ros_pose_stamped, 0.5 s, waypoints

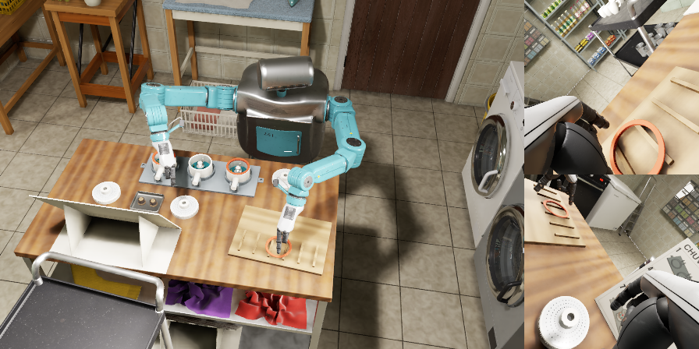R 616 -342 145, -1 0 -100, 92 40 -1, 47, tips 15 5 125, 15 89 125, 6 43 75. L 764 89 64, -1 0 -100, -98 18 1, 71, tips 15 12 123, 15 -104 124, 6 -44 74. Base. Camera 1784 138 1418, -69 -9 -72, -15 99 2
right_pose: {position: {x: 0.6160, y: -0.3419, z: 0.1450}, orientation: {x: -0.549, y: -0.836, z: 0.003, w: 0.002}}
right_gripper: {position: 0.0465}
right_thumb: {thumb_x: 0.0153, thumb_y: 0.0047, thumb_z: 0.1246}
right_index: {index_x: 0.0154, index_y: 0.0892, index_z: 0.1250}
right_middle: {middle_x: 0.0063, middle_y: 0.0433, middle_z: 0.0745}
left_pose: {position: {x: 0.7639, y: 0.0888, z: 0.0638}, orientation: {x: 0.641, y: -0.767, z: -0.001, w: 0.003}}
left_gripper: {position: 0.0707}
left_thumb: {thumb_x: 0.0148, thumb_y: 0.0117, thumb_z: 0.1231}
left_index: {index_x: 0.0154, index_y: -0.1044, index_z: 0.1242}
left_middle: {middle_x: 0.0060, middle_y: -0.0436, middle_z: 0.0739}
base: {forward: 0.0000, left: 0.0000, turn_left: 0.000}

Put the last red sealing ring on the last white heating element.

right_pose: {position: {x: 0.6379, y: -0.3301, z: 0.1513}, orientation: {x: -0.530, y: -0.848, z: 0.001, w: 0.001}}
right_gripper: {position: 0.0468}
right_thumb: {thumb_x: 0.0152, thumb_y: 0.0045, thumb_z: 0.1247}
right_index: {index_x: 0.0154, index_y: 0.0897, index_z: 0.1249}
right_middle: {middle_x: 0.0063, middle_y: 0.0433, middle_z: 0.0738}
left_pose: {position: {x: 0.7763, y: 0.0746, z: 0.0491}, orientation: {x: 0.651, y: -0.759, z: 0.003, w: 0.001}}
left_gripper: {position: 0.0709}
left_thumb: {thumb_x: 0.0149, thumb_y: 0.0119, thumb_z: 0.1235}
left_index: {index_x: 0.0154, index_y: -0.1056, index_z: 0.1241}
left_middle: {middle_x: 0.0060, middle_y: -0.0430, middle_z: 0.0741}
base: {forward: 0.0000, left: 0.0001, turn_left: 0.000}
